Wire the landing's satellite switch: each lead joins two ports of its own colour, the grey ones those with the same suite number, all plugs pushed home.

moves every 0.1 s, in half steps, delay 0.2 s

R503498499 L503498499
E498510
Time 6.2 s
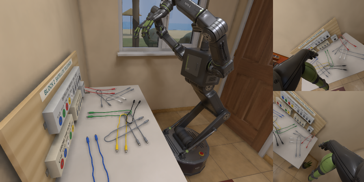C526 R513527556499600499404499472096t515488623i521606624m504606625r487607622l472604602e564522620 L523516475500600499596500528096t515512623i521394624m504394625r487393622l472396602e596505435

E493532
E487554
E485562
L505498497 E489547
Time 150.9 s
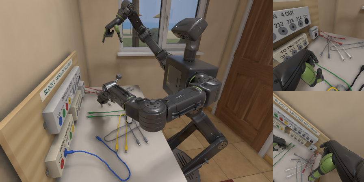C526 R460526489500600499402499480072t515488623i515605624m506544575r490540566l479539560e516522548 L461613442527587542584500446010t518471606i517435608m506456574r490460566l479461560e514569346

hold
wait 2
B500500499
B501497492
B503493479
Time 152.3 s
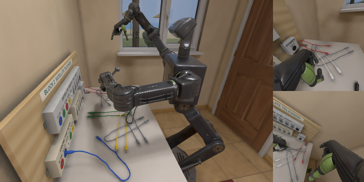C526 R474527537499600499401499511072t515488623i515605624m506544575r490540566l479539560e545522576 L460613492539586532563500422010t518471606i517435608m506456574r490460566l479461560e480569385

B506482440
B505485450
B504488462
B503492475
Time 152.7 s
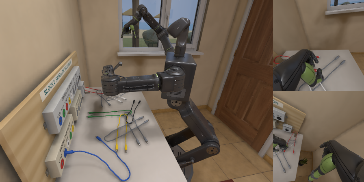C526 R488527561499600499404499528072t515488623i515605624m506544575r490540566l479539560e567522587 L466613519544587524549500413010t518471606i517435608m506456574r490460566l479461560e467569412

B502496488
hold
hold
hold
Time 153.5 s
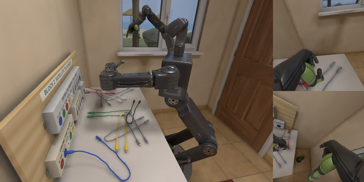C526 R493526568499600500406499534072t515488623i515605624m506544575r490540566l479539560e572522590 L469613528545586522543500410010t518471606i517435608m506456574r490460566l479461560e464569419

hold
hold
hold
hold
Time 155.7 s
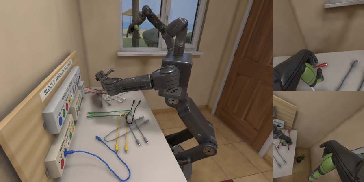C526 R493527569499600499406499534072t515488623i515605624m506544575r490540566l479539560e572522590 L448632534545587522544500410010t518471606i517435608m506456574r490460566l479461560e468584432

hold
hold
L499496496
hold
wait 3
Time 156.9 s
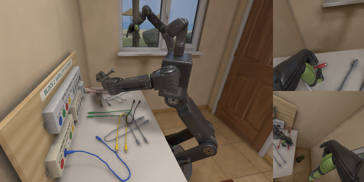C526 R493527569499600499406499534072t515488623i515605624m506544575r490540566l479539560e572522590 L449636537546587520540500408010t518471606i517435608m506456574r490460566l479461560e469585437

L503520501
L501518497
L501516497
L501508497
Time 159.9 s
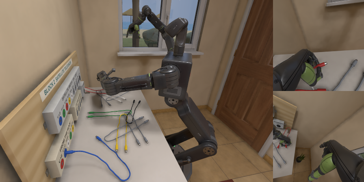C526 R493527569499600499406499534072t515488623i515605624m506544575r490540566l479539560e572522590 L450630528542587525553498415001t518465606i519443608m506455562r490459557l478459551e465576420

L507456408495456493500t501485491i502514490
L507466402495454493500t502484490i504516489
L508476397495454493500t502482489i504517489
L506486394496454495500
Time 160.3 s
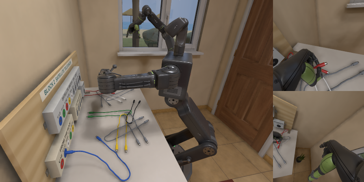C526 R493527569499600499406499534072t515488623i515605624m506544575r490540566l479539560e572522590 L450619508535586536578494438001t518465606i519443608m506455562r490457556l478458551e468564397

L506492392498454494500i504517489
L506496392497454492500e547500417
L506500392497454492500e550494420
L506500392497454492500
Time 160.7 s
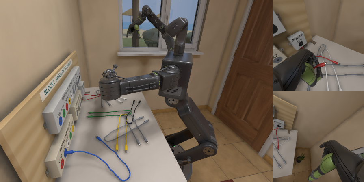C526 R493527569499600499406499534072t515488623i515605624m506544575r490540566l479539560e572522590 L451617485524586545595490469000t518465606i518443608m506455562r490457556l478458551e477563377

L506498392499454492500
L506500392499454492500
L506500392500454494500
L506500392500454494500
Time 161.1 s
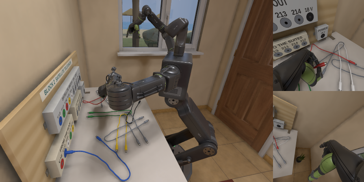C526 R493526568499600499406499534072t515488623i515605624m506544575r490540566l479539560e572522590 L451617461511585551599484504000t518465606i518443608m506455562r490457556l478458551e490564361

L506500392500454494500t501484490i503515490
L506498394500456494500t502482489i504517489
L507498395502456493500
L507498395502454495500
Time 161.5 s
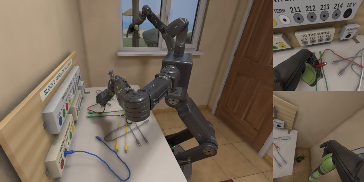C526 R493526568499600500406499534072t515488623i515605624m506544575r490540566l479539560e572522590 L451617437496584553590480538001t518465606i519443608m506455562r490457556l478458551e508565349

L506498394502454495500t501485491i503514491
L505498394504456494500t500490494i502510494e575504479
Re500502500 L505498396504456494500t500492496i501508496e570510483
L505498396503454497500
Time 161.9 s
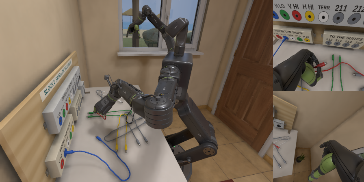C526 R493526568499600500406499534072t515488623i515605624m506544575r490540566l479539560e572522590 L451617414481584552571475566001t518465606i519443608m506455562r490457556l478458551e525564342

L503498397503454497500
L503498397503456497500
L503498397506456498500e550504497
L504498399506454498500e542506498
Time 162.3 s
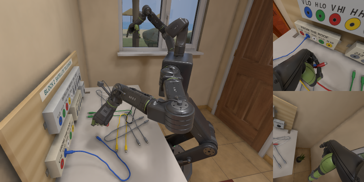C526 R494526568499600500406499534072t515488623i515605624m506544575r490540566l479539560e572522590 L451616390467583546543470585001t518465606i518443608m506455562r490457556l478458551e539565340

L503498397504454499500e533506499
L504498399504456499500e526506501
L505498401506456498500e520508501
L494502407504460501500
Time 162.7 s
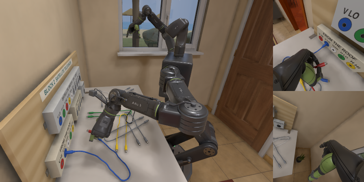C526 R494526568499600500406499534072t515488623i515605624m506544575r490540566l479539560e572522590 L452616366454581535512466593001t518465606i518443608m506455562r490457556l478458551e547567340

L485512418503464501500
L472520440502474499500
L459526464500486500500
L455528482t501490495i502510494
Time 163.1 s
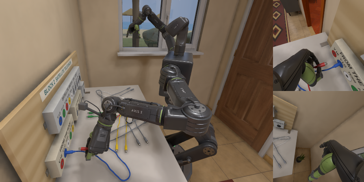C526 R494526568499600500406499534072t515488623i515605624m506544575r490540566l479539560e572522590 L449618346445580524484463591001t518465606i518443608m506455562r490457556l478458551e545567340

L459528491t501488493i503512492
L473516497
L491504499500500500500t501492496i502508495
hold
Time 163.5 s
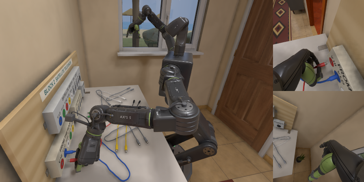C526 R493526568499600500406499534072t515488623i515605624m506544575r490540566l479539560e572522590 L440625342444580522481463591001t518465606i518444608m506455562r490457556l478458551e536566341

hold
hold
hold
L499498504
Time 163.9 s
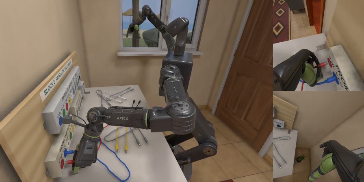C526 R494526568499600500406499534072t515488623i515605624m506544575r490540566l479539560e572522590 L439625341444580522481462591001t519465606i519443608m506455562r490457556l478458551e536566341

L500498506
hold
hold
hold
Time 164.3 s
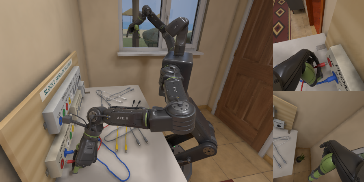C526 R493526568499600500406499534072t515488623i515605624m506544575r490540566l479539560e572522590 L439625342444580522481462591001t519465606i519443608m506455562r490457556l478458551e536566341

E501500
E516500
E545500
E576500
E595500
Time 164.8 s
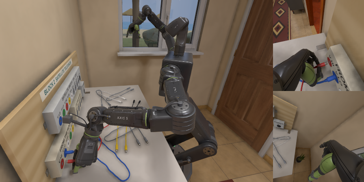C526 R493526568499600500406499534072t515488623i515605624m506544575r490540566l479539560e572522590 L439625342444580522481462591001t519465606i519443608m506455562r490457556l478458551e536566341

E595500
E573500
hold
hold
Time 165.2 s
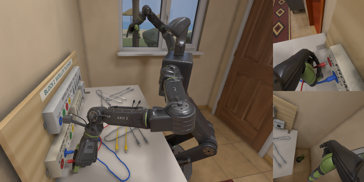C526 R493526568499600500406499534072t515488623i515605624m506544575r490540566l479539560e572522590 L439625342444580522481462591001t519465606i519443608m506455562r490457556l478458551e536566341

hold
hold
hold
hold
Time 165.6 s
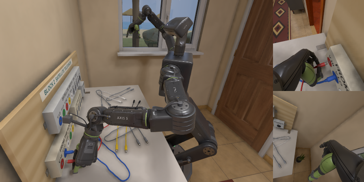C526 R493526568499600500406499534072t515488623i515605624m506544575r490540566l479539560e572522590 L439625342444580522481462591001t519465606i519443608m506455562r490457556l478458551e536566341

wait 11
L496500499
L491504496500502498500
L489504496
L491500496500502498500
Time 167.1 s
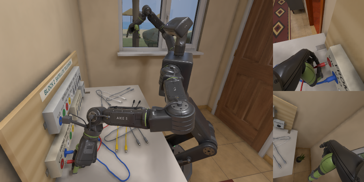C526 R494526568499600500406499534072t515488623i515605624m506544575r490540566l479539560e572522590 L438626342445581522482462591001t519465606i519443608m506455562r490457556l478458551e535566341

L492498499
L492496501
L492494501
L492492501t501490495i501509495
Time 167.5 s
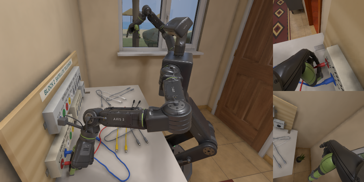C526 R493526568499600500406499534072t515488623i515605624m506544575r490540566l479539560e572522590 L436626341446581523482462591001t518465606i519443608m506455562r490457556l478458551e533566341

Lt501489494i501511494
Lt502487493i502512493
Lt502485492i503514492
Lt502483490i503515490
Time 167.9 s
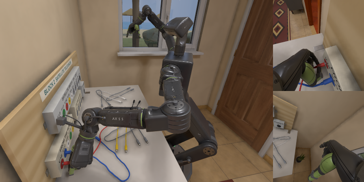C526 R494526568499600500406499534072t515488623i515605624m506544575r490540566l479539560e572522590 L436626341446581523482462591001t518465606i518443608m506455562r490457556l478458551e532565341

Lt503482489i504517489
hold
Lt502482489
hold
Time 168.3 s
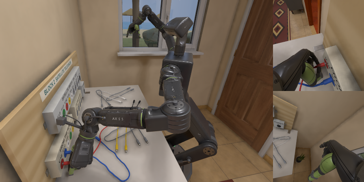C526 R494526568499600500406499534072t515488623i515605624m506544575r490540566l479539560e572522590 L436626341446581523482462591001t518465606i518443608m506455562r490457556l478458551e532565341

hold
L496494501500496502500t503479487i505520486m500500501
L494494501499496504500t505471478i507526477l500500501
L490494500497498504500t505470477i507527476
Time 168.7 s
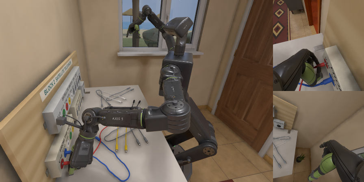C526 R494526568499600500406499534072t515488623i515605624m506544575r490540566l479539560e572522590 L436625341445581522481462591001t518465606i518443608m506455563r490457556l478458551e532565341

L486494501498498502500t505470476i507528475
L482492501
L480492500
L482494501
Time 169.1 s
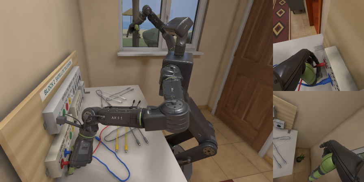C526 R494526568499600500406499534072t515488623i515605624m506544575r490540566l479539560e572522590 L434625341445581521480463591000t517463606i518442608m506455563r490457556l478458551e530565341

hold
L484494501t506472477i508530473m500500499l501500500
hold
hold
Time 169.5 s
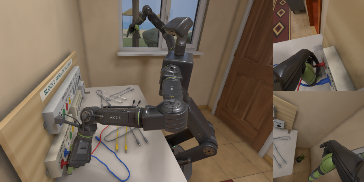C526 R494526568499600500406499534072t515488623i515605624m506544575r490540566l479539560e572522590 L434625341445581520479463591000t517462605i518441608m506455563r490457556l478458551e529565342

hold
hold
hold
hold
Li508531475
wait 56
R496524501496514501500t500509502i500485502 L492496501t504482488i505521487
R495550503493530503500t500512501i500483498 L498498500500500500500t501497498i501505498
R497568506491542505500t500512501i500485496 Lt500502500i500499500
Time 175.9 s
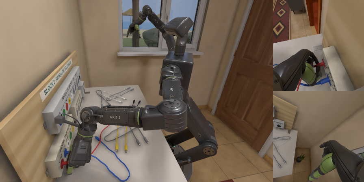C526 R494528568498600498408499538068t515489623i515602624m506544575r490540566l479539560e572523591 L434625341444581520479463591000t517462605i518441608m506455562r490457556l478458551e529565342

R499578506489550506500t500510498i500488485 L500496502t500503500i500496500
R499584506488554508500t500510493i501488485 L511478506t500507501i499493500m500501502r500501501l500501501e513510498
R499586506488554510500t500512485i501489488e507522507 L527460509t500508502i499494500m500501506r500501502l500500503
R501586506490554512500t500511484i501490495 L551454511t500506500i499496499r500502506l500501503
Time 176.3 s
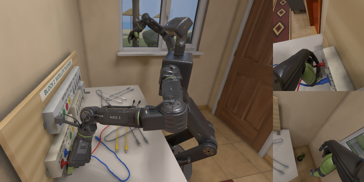C526 R493545569492599492427499568041t515505623i515580612m506544575r490540566l479539560e575528594 L434623341445581520479463591004t517465606i518436608m506455563r490457556l478458551e531566341

R503582505492554513500t501511488i501491499 L568456516500502500500i500500499m500500506r500501504l501503504
R503586505494556513500t501511495i500495500 L577462524498508502500i500502500m500500506r500501507l501502505
R501588506494556513500t501510498i500495500 L574464531495516503500m500500505r500501505l500500503
R499586506496554513500i500497499 L559470533493522507500m500500504r500501504l500499503
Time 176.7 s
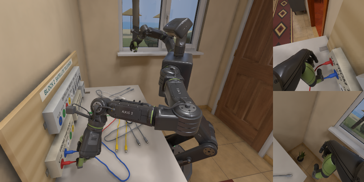C526 R492564569479597492461499592022t516519607i517569608m506543575r490540566l479539560e573532595 L448614344445581521482464591011t517471606i517434608m506456570r490459562l479461556e545567340

R499584504498554514500t500509497i502487495m500500497r500501498l500501498e458504495 L543476530493522507500l500500502e561510509
R497584504499556516500t500501500i500497500m500500499r500501500l500501500e447504491 L528484523495518505500
R497586504501556516500t501500500m500500501l500500501e437510489 L517490517495516503500
R495586503501554514500t501500502m500500502r500500501l500499501 L517486519495518505500
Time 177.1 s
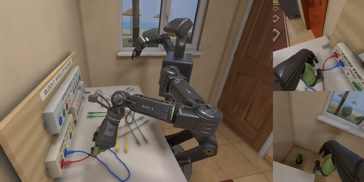C526 R492583571466594501502499600007t517529605i518560605m506543573r490540565l479540559e564534595 L459609351444579525497468595010t517471606i517435608m506456574r490460566l478461559e558569342

R497586506503554515500t501507498i501493497m500500499r500500499l500500499 L519480530494524509500
R499580506505552515500t501517493i503484491m500500497r500500497l501500497 L519468544492536513500
R499572504504548513500t500499500i500502501m500500501r500499500l501500500 L516458556491544517500e550512517
R497562504504542511500t500495502m500500502r500500501e443518476 L507452564493548519500e540516515
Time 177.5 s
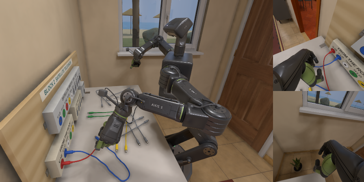C526 R491602572460590519541499591000t518534604i519557604m506543573r490540565l479539559e548540591 L463605357445577532518473595010t517471606i517435608m506456574r490460566l478461559e567569344

R499550504505532507500l500500502e454504474 L498448567494552521500e528514513
R500526502503518505500e475498483 L490446565496552522500e515512509
L484446566498550522500e498512502
L478446565500550522500e487510496
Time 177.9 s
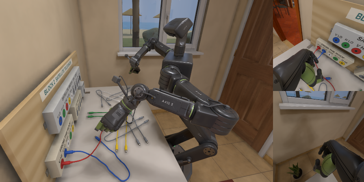C526 R490613573461586531562500579009t518530606i518564608m506543574r490540566l479539560e538542587 L463594372449571549555484582010t517471606i517435608m506456574r490460566l478461559e574572347

L475446561502552521500e473512491
L470450556504550521500e459512489
R500500502 L467456551507546519500e450512487
L468464541505538515500
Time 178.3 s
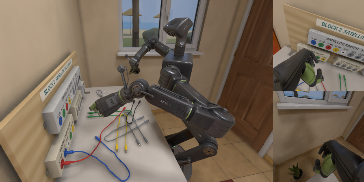C526 R490613573460586531562500578009t518530606i518565608m506543574r490540566l479539560e538542586 L458582386461563567584494554010t517471606i517435608m506456574r490460566l478461559e568574345

L474470530504528511500
L487484516503516507500
hold
L502498502
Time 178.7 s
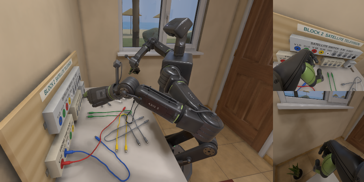C526 R490613572461586531562500578009t518530606i518565608m506543574r490540566l479539560e539542587 L453576393472557577594500534010t517471606i517435608m506456574r490460566l478461559e559576343

hold
L502498502
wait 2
L502500502
R501498504
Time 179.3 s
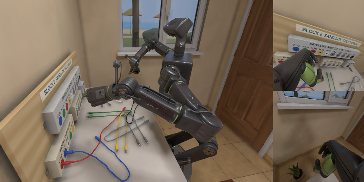C526 R490613573461586531562500578009t518530606i518565608m506543574r490540566l479539560e539542587 L453576393472557577594500534010t517471606i517435608m506456574r490460566l478461559e559576343

hold
hold
hold
B500500502
B500502510
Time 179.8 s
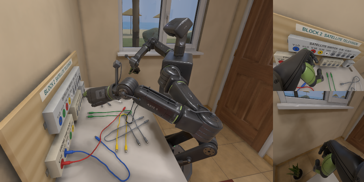C526 R490613573461586531562500578009t518530606i518565608m506543574r490540566l479539560e539542587 L453576393472557577594500534010t517471606i517435608m506456574r490460566l478461559e559576343

B499504521
B499506531
R500498498 B499507540
B498509550
